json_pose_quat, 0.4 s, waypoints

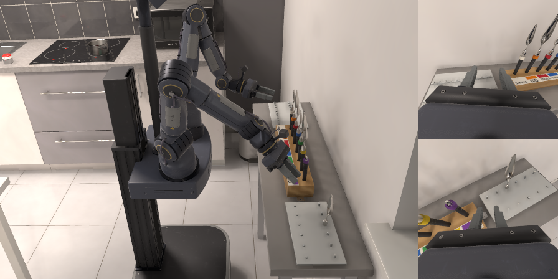R 479 -338 107, 65 -30 -70, -42 -91 0, 25. L 444 223 144, 95 -24 -22, -25 -97 0, 50. Base. Camera 288 -1411 916, -7 85 -52, 100 5 -5
{"right": {"position": [0.479, -0.338, 0.107], "rotation": [0.083, 0.899, -0.200, 0.381], "gripper": 0.025}, "left": {"position": [0.444, 0.223, 0.144], "rotation": [0.078, 0.773, -0.098, 0.621], "gripper": 0.050}, "base": [0.000, 0.000, 0.000]}

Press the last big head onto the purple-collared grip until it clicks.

{"right": {"position": [0.536, -0.448, 0.047], "rotation": [0.108, 0.876, -0.232, 0.410]}, "left": {"position": [0.444, 0.223, 0.143]}}
